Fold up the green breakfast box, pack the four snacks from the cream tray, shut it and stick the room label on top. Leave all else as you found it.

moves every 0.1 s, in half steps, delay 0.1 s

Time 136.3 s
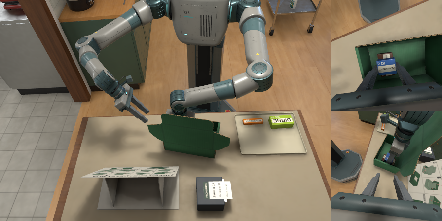C551 R453745437556582486496486401051e379701522 L493775428501600500597500475076e576691439

hold
hold
L502472502
L504434502
L514400498
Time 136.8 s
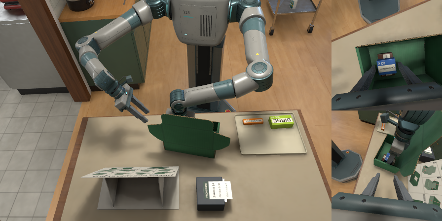C551 R453745437556582486496486401051e379701522 L493774428501600500597499475083e576690439

L532390494
L564410488
L598444478502500500500
L624474471
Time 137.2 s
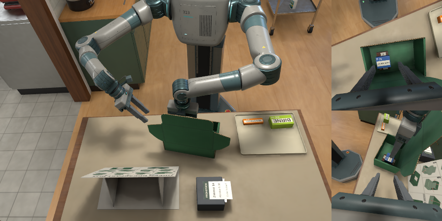C551 R453745437556582486496486401051e379701522 L499758426500600500597499475083e581681438

L636490467
L640496469
L640498469e616498519
L640498469e616498525
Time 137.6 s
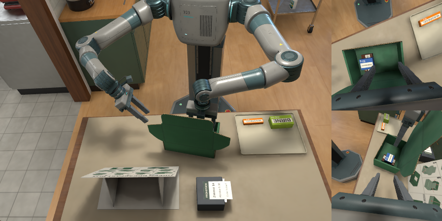C551 R454745436556582486496486401051e379701522 L520756421500600501597500475083e600680440

L640498469e610498529
L642498469e610498535
L642498471500498500500
L642498479500486500500
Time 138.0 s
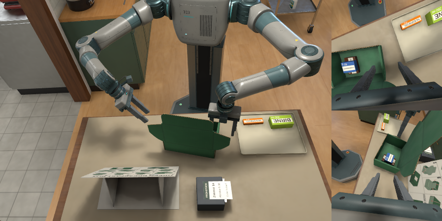C551 R454745437556582486496486401051e379701522 L542756416500600501597500475083e619679445

L640498491500470498500
L632498507500452498500
L620498521500438498500
L606498533500430498500
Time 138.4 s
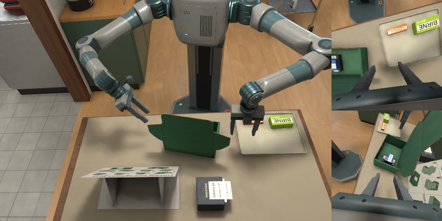C551 R454745437556582486496486401051e379701522 L564756414500600501600500492083e637680453

L592496540500426498500
L582496544500426498500e568498552
L574496544500424500500e560496550
L572498546500424500500
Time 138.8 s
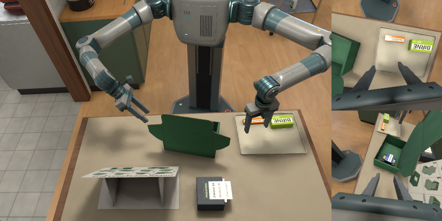C551 R454745437556582486496486401051e379701522 L578756419500600500596500528083e651680462

L572498546500424500500
L574498546500424500500
L574498544500424500500
L572500546502424498500
